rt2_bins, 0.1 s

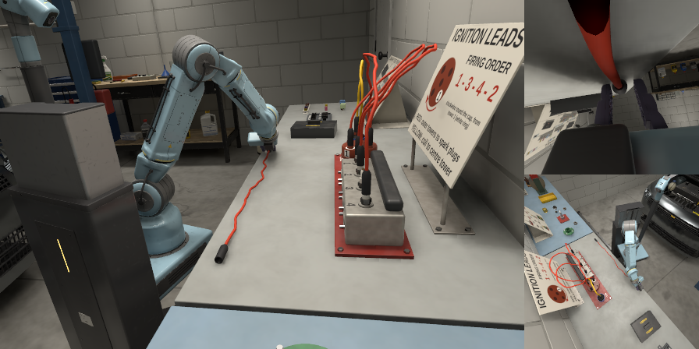R 519 -176 16, 64 22 -73, -32 95 0, 29. Base. Camera -602 -761 409, 81 46 -37, 46 -88 -9

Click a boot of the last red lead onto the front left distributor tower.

0 128 128 128 128 128 128 254 128 128 128
